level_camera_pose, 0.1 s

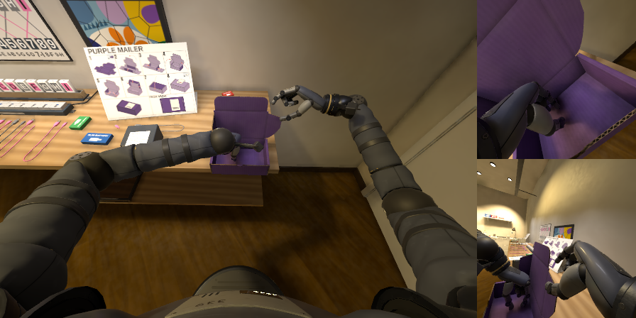R 136 366 496, -83 56 -8, -50 -66 56, 29, tips 15 17 124, 15 77 125, 7 44 75, -10 40 66, -22 39 60. L -11 544 448, 1 100 4, -17 5 -98, 10, tips 15 -29 124, 15 -64 125, 6 -44 74, -10 -40 66, -21 -39 60. Base. Head 0 52. Camera 1362, 0 79 62, 100 0 0
R534591374417556492450434556029t500500500i500500500m500500500r500500500l500500500 L497636362501600504483505402010t500500500i500500500m500500500r500500500l500500500 B500500500 E500500

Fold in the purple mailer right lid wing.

R527592375417556492450434556029 L497640362501600505483505401011t507501502i500499500 E499500
